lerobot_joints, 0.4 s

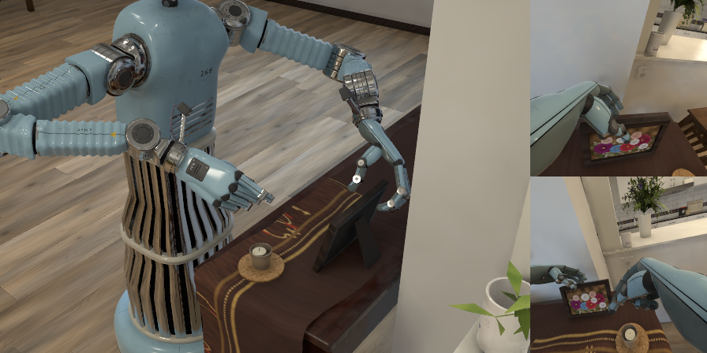R joints 0 90 -2 138 34 -29 113, 489 -190 195, 13 76 -64, 98 -18 0, 13, tips 17 63 127, 16 116 128, 7 69 82, -9 63 72, -20 61 62. L joints 64 45 -44 97 56 -58 83, 638 -12 150, -21 -69 -69, -96 0 29, 57, tips 16 -52 128, 25 -129 127, 7 -123 128, -11 -126 123, -28 -126 108. Torso joints 316. Camera 1173 -971 875, -55 65 -53, 77 64 -2
{"right_j1.pos": 0.1, "right_j2.pos": 89.7, "right_j3.pos": -2.1, "right_j4.pos": 137.8, "right_j5.pos": 34.2, "right_j6.pos": -29.3, "right_j7.pos": 112.8, "right_grip.pos": 12, "right_thumb_x.pos": 17.2, "right_thumb_y.pos": 62.6, "right_thumb_z.pos": 127.1, "right_index_x.pos": 16.3, "right_index_y.pos": 115.7, "right_index_z.pos": 127.6, "right_middle_x.pos": 6.6, "right_middle_y.pos": 69.0, "right_middle_z.pos": 81.5, "right_ring_x.pos": -9.4, "right_ring_y.pos": 62.7, "right_ring_z.pos": 72.2, "right_little_x.pos": -20.3, "right_little_y.pos": 60.5, "right_little_z.pos": 62.1, "left_j1.pos": 63.7, "left_j2.pos": 45.3, "left_j3.pos": -44.1, "left_j4.pos": 97.2, "left_j5.pos": 56.5, "left_j6.pos": -58.4, "left_j7.pos": 82.9, "left_grip.pos": 53, "left_thumb_x.pos": 16.1, "left_thumb_y.pos": -51.8, "left_thumb_z.pos": 127.9, "left_index_x.pos": 25.4, "left_index_y.pos": -128.7, "left_index_z.pos": 127.3, "left_middle_x.pos": 6.5, "left_middle_y.pos": -122.7, "left_middle_z.pos": 128.3, "left_ring_x.pos": -11.4, "left_ring_y.pos": -126.2, "left_ring_z.pos": 122.7, "left_little_x.pos": -28.1, "left_little_y.pos": -126.0, "left_little_z.pos": 108.4, "t1.pos": 315.6}

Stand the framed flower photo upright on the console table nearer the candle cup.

{"right_j1.pos": 0.1, "right_j2.pos": 89.7, "right_j3.pos": -2.1, "right_j4.pos": 137.8, "right_j5.pos": 34.2, "right_j6.pos": -29.3, "right_j7.pos": 112.8, "right_grip.pos": 13, "right_thumb_x.pos": 17.0, "right_thumb_y.pos": 61.6, "right_thumb_z.pos": 127.0, "right_index_x.pos": 16.3, "right_index_y.pos": 115.9, "right_index_z.pos": 127.6, "right_middle_x.pos": 6.6, "right_middle_y.pos": 69.3, "right_middle_z.pos": 82.0, "right_ring_x.pos": -9.5, "right_ring_y.pos": 62.4, "right_ring_z.pos": 71.2, "right_little_x.pos": -19.9, "right_little_y.pos": 60.7, "right_little_z.pos": 61.7, "left_j1.pos": 65.6, "left_j2.pos": 51.5, "left_j3.pos": -39.7, "left_j4.pos": 98.3, "left_j5.pos": 65.1, "left_j6.pos": -61.6, "left_j7.pos": 78.4, "left_grip.pos": 66, "left_thumb_x.pos": 15.9, "left_thumb_y.pos": -44.5, "left_thumb_z.pos": 128.3, "left_index_x.pos": 24.8, "left_index_y.pos": -132.4, "left_index_z.pos": 126.9, "left_middle_x.pos": 6.5, "left_middle_y.pos": -131.9, "left_middle_z.pos": 126.8, "left_ring_x.pos": -11.4, "left_ring_y.pos": -133.3, "left_ring_z.pos": 122.8, "left_little_x.pos": -27.1, "left_little_y.pos": -136.0, "left_little_z.pos": 106.4, "t1.pos": 315.7}
